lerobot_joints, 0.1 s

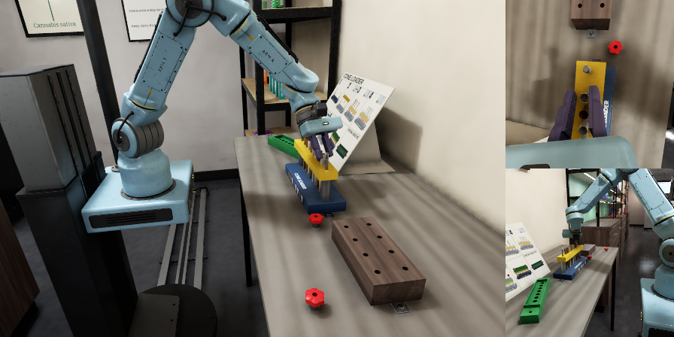R joints 38 31 36 111 -88 63 -78, 543 -198 141, 15 -56 -82, -97 -25 0, 19. Torso joints 509. Base. Camera 295 -897 428, 10 91 -40, 99 -12 -4
{"j1.pos": 38.2, "j2.pos": 31.5, "j3.pos": 36.2, "j4.pos": 111.3, "j5.pos": -88.2, "j6.pos": 62.9, "j7.pos": -78.5, "grip.pos": 27, "t1.pos": 509.3, "forward.pos": 0.0, "left.pos": 0.0, "turn_left.pos": 0.0}

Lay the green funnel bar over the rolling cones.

{"j1.pos": 38.9, "j2.pos": 29.0, "j3.pos": 36.9, "j4.pos": 110.3, "j5.pos": -85.2, "j6.pos": 63.8, "j7.pos": -82.6, "grip.pos": 82, "t1.pos": 509.4, "forward.pos": 0.0, "left.pos": 0.2, "turn_left.pos": 0.0}
